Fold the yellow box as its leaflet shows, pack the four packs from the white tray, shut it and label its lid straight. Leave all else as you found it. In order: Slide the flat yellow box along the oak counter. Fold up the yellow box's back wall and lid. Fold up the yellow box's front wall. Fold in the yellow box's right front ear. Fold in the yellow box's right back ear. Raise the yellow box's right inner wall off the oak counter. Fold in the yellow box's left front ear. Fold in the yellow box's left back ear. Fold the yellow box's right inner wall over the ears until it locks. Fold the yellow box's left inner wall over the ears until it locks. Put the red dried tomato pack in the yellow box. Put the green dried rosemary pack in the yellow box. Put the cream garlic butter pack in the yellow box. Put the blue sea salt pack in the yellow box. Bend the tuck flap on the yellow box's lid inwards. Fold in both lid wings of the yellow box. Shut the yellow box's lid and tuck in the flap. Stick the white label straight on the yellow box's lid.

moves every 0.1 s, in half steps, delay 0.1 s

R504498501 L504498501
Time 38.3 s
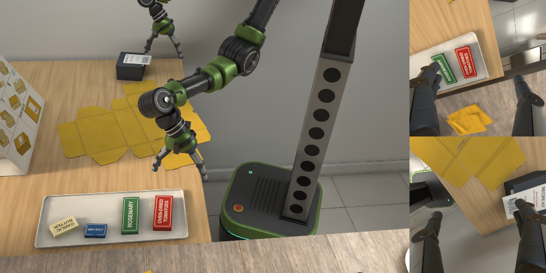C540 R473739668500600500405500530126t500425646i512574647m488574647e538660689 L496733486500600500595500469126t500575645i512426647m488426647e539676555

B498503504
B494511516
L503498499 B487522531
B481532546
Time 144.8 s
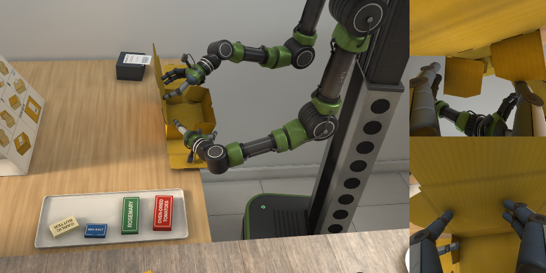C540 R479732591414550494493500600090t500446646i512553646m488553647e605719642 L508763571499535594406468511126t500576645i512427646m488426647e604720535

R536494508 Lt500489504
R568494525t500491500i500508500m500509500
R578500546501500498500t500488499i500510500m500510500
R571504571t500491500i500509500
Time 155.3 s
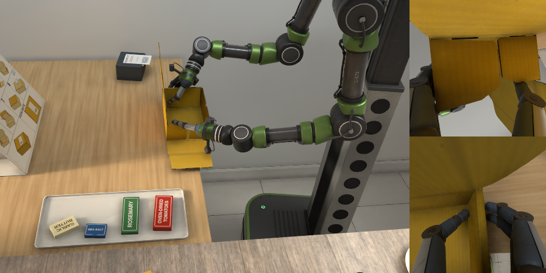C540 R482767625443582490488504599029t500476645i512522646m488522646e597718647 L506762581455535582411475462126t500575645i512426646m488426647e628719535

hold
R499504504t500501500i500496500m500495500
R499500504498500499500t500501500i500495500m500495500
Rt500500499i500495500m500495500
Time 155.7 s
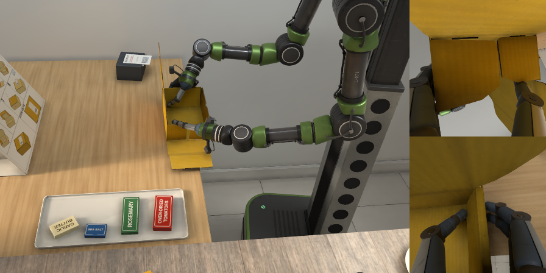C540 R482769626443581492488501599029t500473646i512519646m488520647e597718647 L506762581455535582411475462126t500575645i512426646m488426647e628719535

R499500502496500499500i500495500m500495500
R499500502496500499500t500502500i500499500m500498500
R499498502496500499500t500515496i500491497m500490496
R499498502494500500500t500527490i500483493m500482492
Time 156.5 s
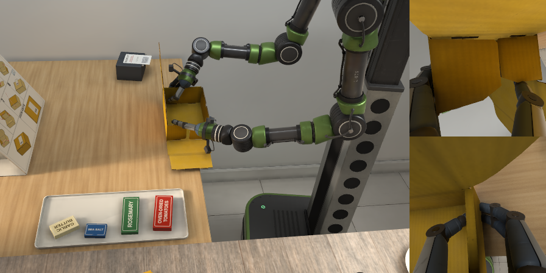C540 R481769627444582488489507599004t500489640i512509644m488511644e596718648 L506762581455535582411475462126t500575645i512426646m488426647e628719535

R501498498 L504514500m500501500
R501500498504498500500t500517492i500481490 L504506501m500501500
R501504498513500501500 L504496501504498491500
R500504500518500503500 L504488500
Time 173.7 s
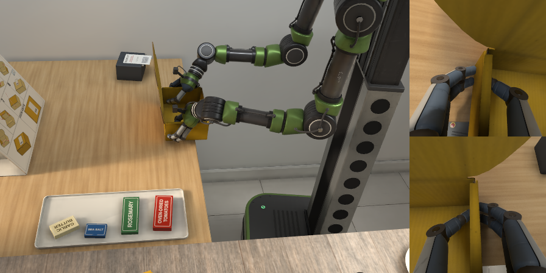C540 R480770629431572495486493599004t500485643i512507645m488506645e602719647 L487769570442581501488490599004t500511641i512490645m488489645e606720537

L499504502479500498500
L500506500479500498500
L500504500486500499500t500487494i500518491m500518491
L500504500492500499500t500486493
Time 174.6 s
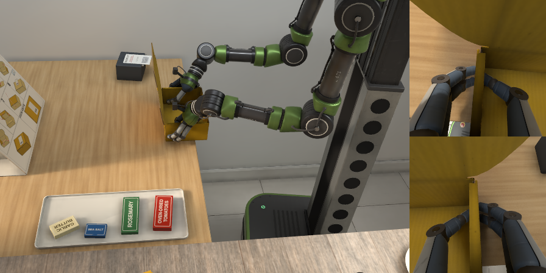C540 R480770628432573496486493599004t500485643i512507645m488506645e601719647 L487770570443582490488503599003t500511641i512491645m488491645e604720538

L499508504503500510500t500492498i500512495m500511495
L499512504503502514500t500495499i500511495m500510496
L499514502500502515500t500496500m500509496
L499518502500500515500t500498500i500510496
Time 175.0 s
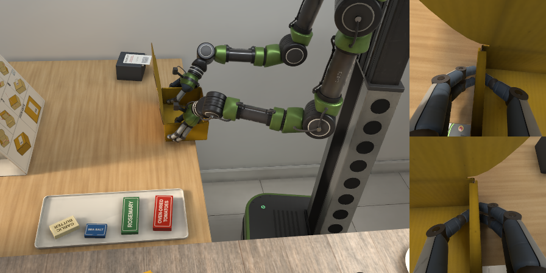C540 R480770629432573496486493599004t500485643i512507645m488506645e601719647 L487770570440580491488502599004t500512642i512490645m488491645e606720538

L499520502499500514500i500509496m500507497
L500522504499500514500i500507497m500506498
L500526504499500514500t500495498i500505498m500504499
L501526503497500512500
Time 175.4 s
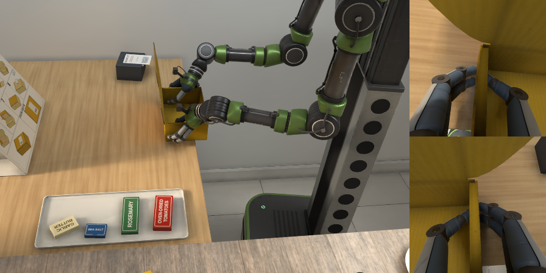C540 R480770629432573496486493599004t500485643i512507645m488506645e601719647 L487770570433573491488501599005t500513643i512491645m488491644e609720537

L501528503t500496498
hold
hold
hold
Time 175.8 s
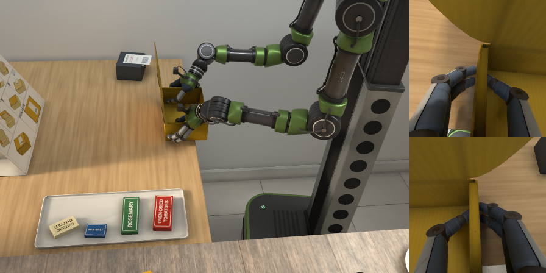C540 R480770629431572496486493599004t500485643i512507645m488506645e601719647 L487770570432573491488501599005t500513643i512491645m488490644e609720537

R499510497500502506500 L500518504497502507500t500494498i500507498m500506498
R498504499499504504500 L501508503496502505500t500488495i500512495m500511496
R496496499499504502500 L501498503497502503500t500487494m500512496
R500490496499504504500 L503490499497500503500t500487494i500513494m500513495
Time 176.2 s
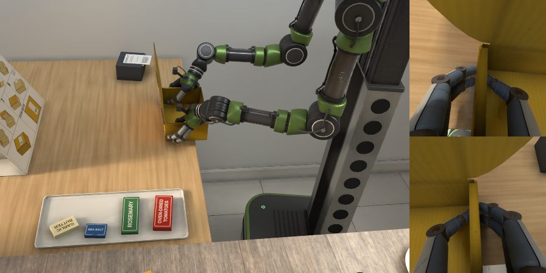C540 R480770629432574497487493599004t500485643i512507645m488506645e601719647 L487770570434574491488501599005t500512642i512491645m488491644e609720537

R504482491 L507484494t500486494i500514494
R513480484 L512480485
R524482471 L523482475500502504500
R531488461499502502500 L530486462
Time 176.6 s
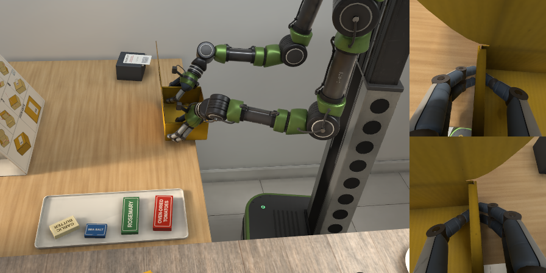C540 R480768628432573497489493599004t500485643i512507645m488506645e603719647 L487769569434574490488503599004t500512643i512491645m488491645e610720537

R536492452t500511496i500491496m500491496 L533492455
R538496448t500512496i500490496m500490496 L533494449
R539496445500502500500t500510496i500492496m500491496 L534496447499502502500
R540498443i500492497 L537498446
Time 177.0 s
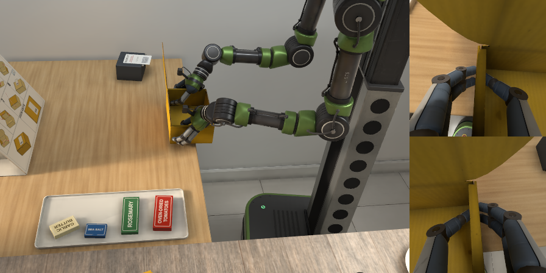C540 R486766620432573498490493599004t500485644i512507645m488506645e608720646 L492767562433573491489502599004t500512643i512491645m488491645e617720536

R542498443 L538498446500502500500
R540500447t500512495i500489496m500489495 L538498448500502500500
R530500462t500514494i500488495m500487494 L527498465
Rt500516493i500486494m500486493
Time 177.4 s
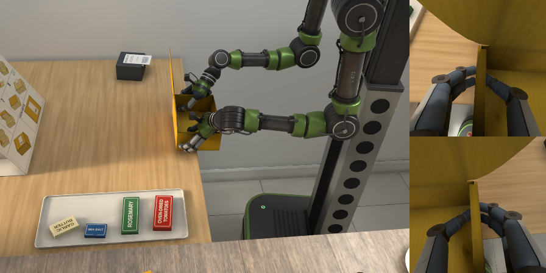C540 R493766610432573499491493599004t500486644i512507645m488507646e614720646 L499766552432573492490502600004t500512643i512491645m488491645e624719536

L503500497
hold
hold
L502498501 B501501500
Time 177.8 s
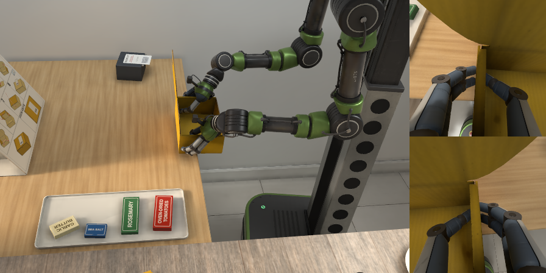C540 R494766608432573499491493599004t500486643i512507646m488507645e615720646 L500767550432573492491502600004t500512643i512491645m488491645e626719536

R503498499 B507505497
B519512493
B532520488
B542527485
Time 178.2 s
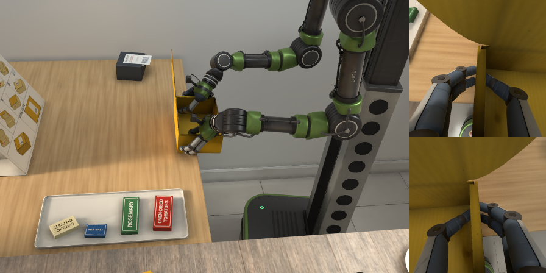C540 R492766608431572499491493599004t500486643i512507645m488507645e612720645 L498766549432573492492503600004t500512643i512491645m488491645e622719534

B547531483
B548531483
B545528484
B537523486
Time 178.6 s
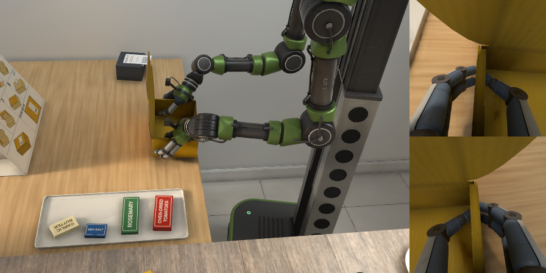C540 R472767602432573503496493600004t500486643i512507646m488507645e595720634 L474767544432573496496502600004t500512643i512491645m488491645e599719524

B525516490
B511507496
hold
hold
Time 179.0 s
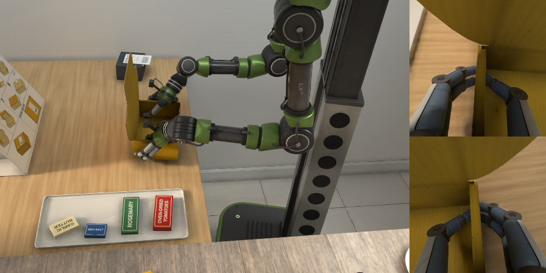C540 R460767600432573505499493600004t500486644i512507645m488507645e585720629 L460767542432573498499502600004t500512643i512491645m488491645e586719518

hold
hold
hold
hold
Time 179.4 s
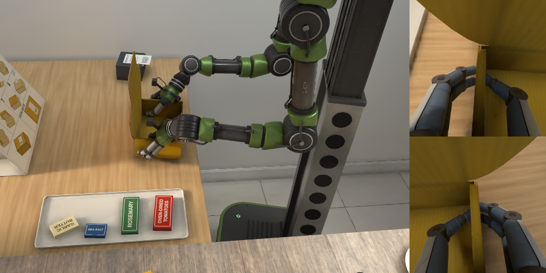C540 R462766601431573504499493600004t500486643i512507646m488507645e585720629 L463766543432573498499503600004t500512643i512491645m488491645e586719519

hold
hold
hold
hold
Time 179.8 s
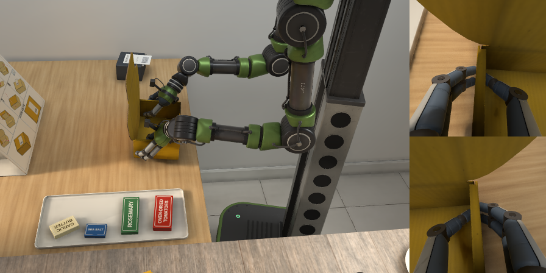C540 R461766601432573504499493600004t500486643i512507645m488507645e584720629 L461767542432573498499502600004t500512643i512491645m488491645e586719518

hold
R498506499 L499504502
R500510500 L499510502
R502514501m500485492 L502514501
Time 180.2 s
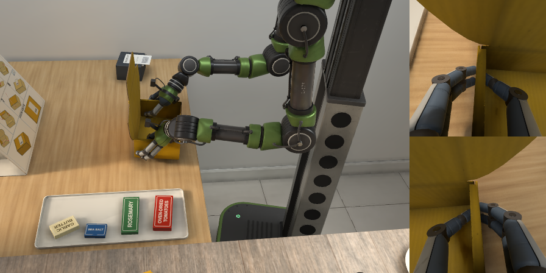C540 R461767601432573504499493600004t500486643i512507646m488507645e584720629 L462767542432573498499503600004t500512643i512491645m488491645e586719518

R503514499 L502514501
R503516499 L502514501
R500514500 L501514503i500513495m500513494
R500510500 L501510503
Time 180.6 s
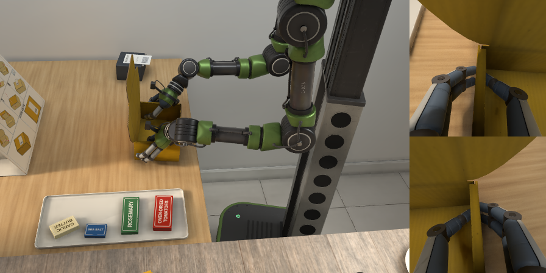C540 R461769601432573504499493600004t500486644i512507646m488506645e584720629 L462769542432573498499503600004t500512643i512491645m488491645e586719518

hold
hold
hold
hold
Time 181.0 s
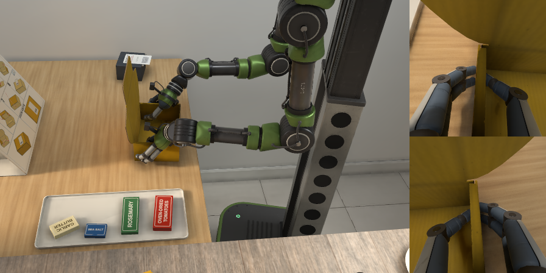C540 R461770601433574504499493600004t500486644i512507646m488506645e583720629 L462770542433574498499503600004t500512643i512491646m488491645e585719519

R503504499500500504500 L502498501500500500500
hold
hold
hold
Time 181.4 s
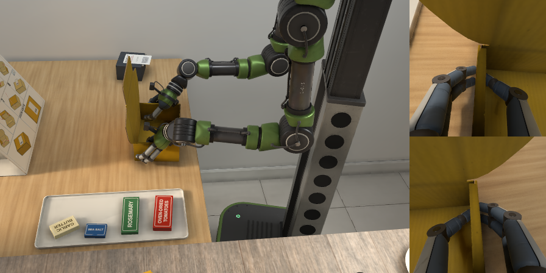C540 R461770601433574505499493600004t500486644i512507646m488506645e583720629 L462770542434575497499503600004t500512643i512491646m488491645e584719519

L502498501500500500500
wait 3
R502502501499500502500t500511495i500491496m500489495 L501500503501500503500t500490496i500509496m500509496
Rt500503499i500497499m500497499 L501502503t500497499i500503499m500503499
R499502502500500500500t500499500i500501500m500501500 Lt500501500i500499500m500499500
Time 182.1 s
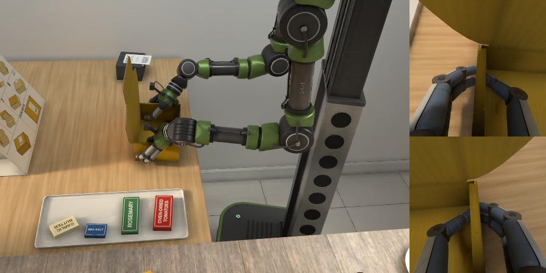C540 R461770601433574504499493600004t500486644i512507646m488506645e583720629 L462770542434575497499503600004t500512643i512491646m488491645e584719519

R497502501498500499500t500498500i500502500m500502500 L500500504502500501500t500502500i500498500m500498500
Rt500497500i500503500m500503500 L500500504503500499500t500503500i500497500m500497500
R497500501t500496500i500505500m500505500 Lt500505500i500495500m500495500
R501496503500498500500t500490501i500513500m500514500 L502496501t500509501i500489500m500489500
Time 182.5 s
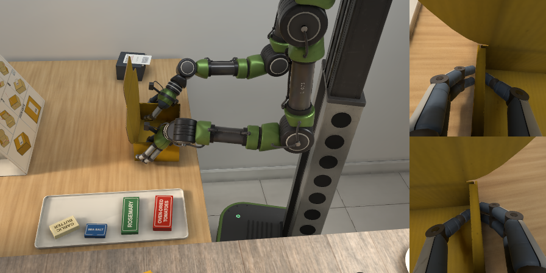C540 R461770601434575504499494600009t500483644i512510646m488509646e582720629 L462770543434575498499501600010t500515643i512488646m488488645e584719519

R506488502t500492502m500512501 L506488500t500507502m500490501
R519462501497500503500t500497501i500508501 L519462501m500493501
R533436498495500507500 L532436502500500504500t500502501
R544418498494500509500t500501500m500502500 L542418497502498507500i500499501
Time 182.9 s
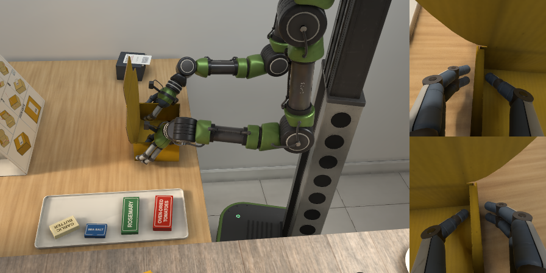C540 R461768601434575503498495600029t500475645i512521646m488521646e583720629 L462768543434575499499501600028t500523645i512478646m488478646e585719518

R549414502494500510500t500496500i500505500m500505500 L542414491t500506500i500495500m500495500
R555418513495502513500t500487500i500513500m500513500 L536422474502492501500t500514500i500487500m500487500
R561424524495504517500t500481500i500520500m500520500 L527434453502488494500t500517500i500484500m500483500
R571432537497506523500m500516500 L520446428503480486500
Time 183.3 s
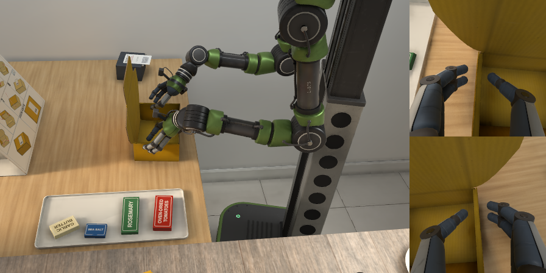C540 R469754601430571500499499600039t500471645i512527647m488527647e593720630 L469754541432573498497500600040t500529645i512472646m488472646e593718518

R578438548500506528500 L516456412503476482500t500502500i500498500m500497500
R581446551501506530500 L513466406504470480500t500506500i500493500m500493500
R576450552502506529500 L511476412506468481500t500506500i500493500
R565458543501506524500 L511486425509464482500
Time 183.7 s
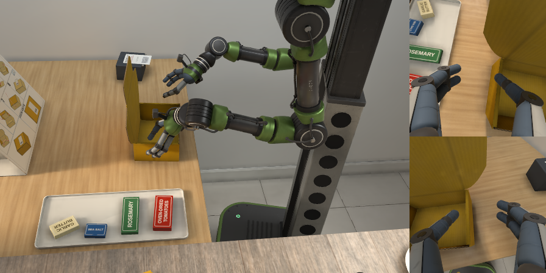C540 R482742609420560502502500600069t500457645i512542647m488542647e613716631 L472746527440580491484498599062t500540645i512461647m488461646e593718522

R552466536501506520500 L510496437511462483500
R535478525500504515500 L510504448513460484500
R524486516500502511500 L510508454514460486500
R512492509 L509508456516458487500
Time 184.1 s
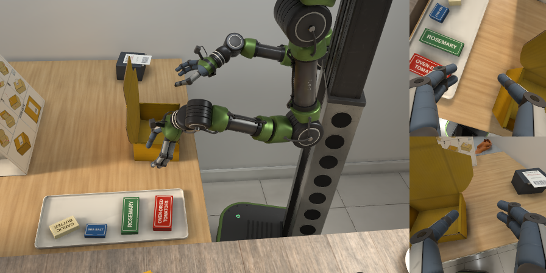C540 R492735616413549505505500600069t500456645i512543647m488543647e627711628 L474745515452586485462495592073t500545645i512455646m488456646e590718524

L511510457516458487500
L511510457514458486500
L510510459514460486500
L508510458513460488500
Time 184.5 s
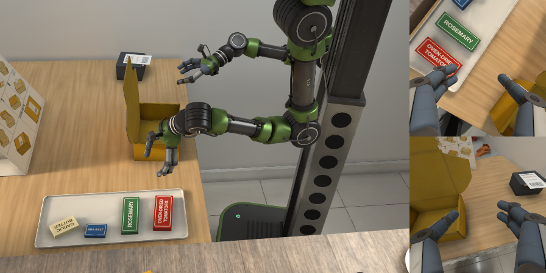C540 R493734617412547505505500600069t500456645i512543647m488543647e629710626 L476746507463591483439490579073t500546645i512455646m488456646e588719524

L510510459515458489500
L511510457516458487500
L511508457516458487500
L509508456514458486500
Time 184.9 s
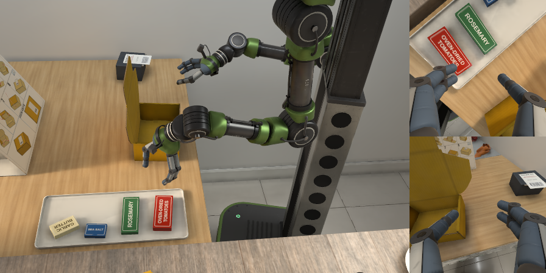C540 R493734617412547505505500600069t500456645i512543647m488543647e629710626 L478748500473595484423489563073t500546645i512455646m488456646e585719525

L511510457514460486500
L511510457514460486500
L511510457515460489500
L510510454515458489500
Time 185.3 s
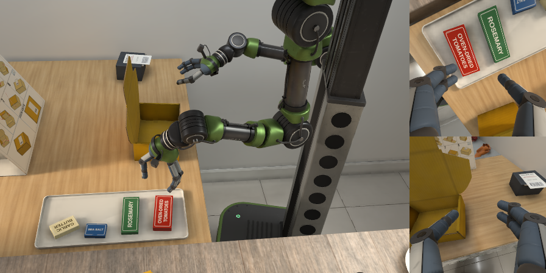C540 R493734617412547505505500600069t500456645i512543647m488543647e629710626 L480750492487598489408492537073t500546645i512455646m488456646e581720524

L510510454515458489500
L510510454516458487500
L510510459514462486500
L507506471510474491500
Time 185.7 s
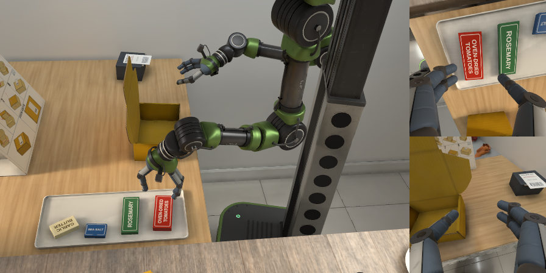C540 R493734617412547505505500600069t500456645i512543647m488543647e629710626 L482753484496600496401496512073t500546645i512455646m488456646e576720522

L505502487504486495500
hold
hold
hold
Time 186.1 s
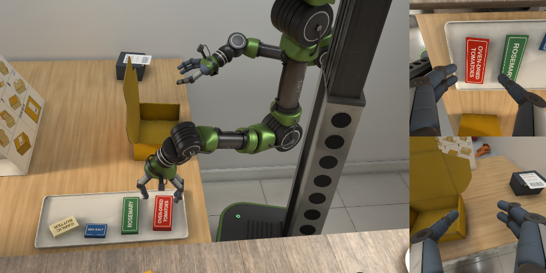C540 R493734617412547505505500600069t500456645i512543647m488543647e629710626 L483753480500600501400500499073t500546645i512455646m488456646e573720521

hold
hold
R504498500
hold
hold
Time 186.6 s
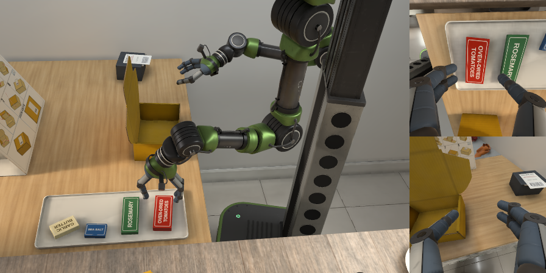C540 R493734617412547505505500600069t500456645i512543647m488543647e629709627 L483753480500600500400500499073t500546645i512455646m488456646e573720521

R504500501
hold
hold
hold
L504532501
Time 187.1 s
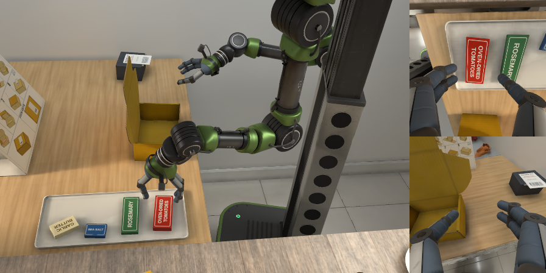C540 R494734617412547505505500600069t500456645i512543647m488543647e630709626 L483753480500600500400500499073t500546645i512455646m488456646e573720521

L508564501
L510584502
L508580501497500501500
L506564502
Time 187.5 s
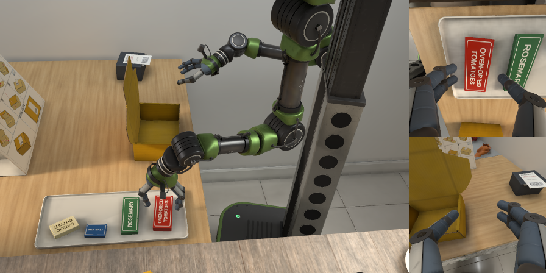C540 R494734617412547505505500600069t500456645i512543647m488543647e630709626 L484764480501600500400501499073t500546645i512455646m488456646e575720522

L504546501
L502524501
L502510501
hold
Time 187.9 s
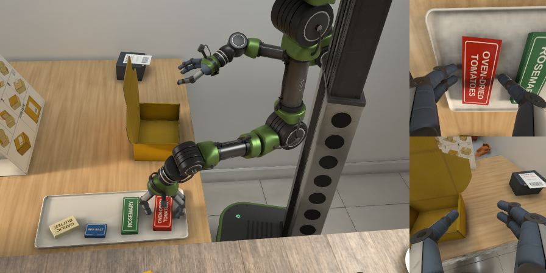C540 R494734617412547505505500600069t500456645i512543647m488543647e630709626 L484772480500600499400500500073t500546645i512455646m488456646e577720523

Lt500495500i500504500m500504500
Li500505500m500505500
Lt500495500i500505500m500505500
Lt500495500i500505500m500505500
Lt500495500i500505500m500505500
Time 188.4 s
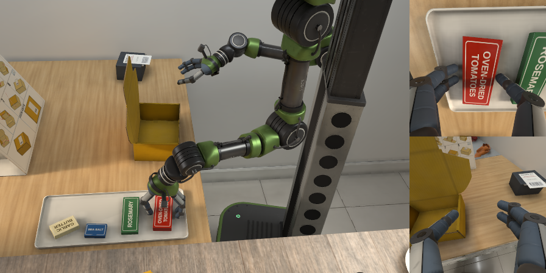C540 R494734617412547505505500600069t500456645i512543647m488543647e630709626 L484772480500600499400500500066t500541645i512458646m488459646e577720523

Lt500495500i500505500m500505500
Lt500495500i500505500m500505500
Lt500495500i500505500m500505500
Lt500495500i500505500m500505500
